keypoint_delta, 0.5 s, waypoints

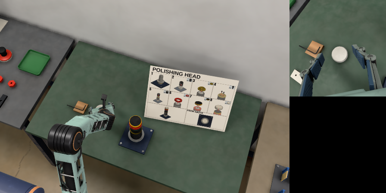R -220 1528 769, -20 77 61, 95 1 30, 82. Base. Camera 1614, 0 88 48, 100 0 0

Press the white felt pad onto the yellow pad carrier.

R499532503496494505494491510
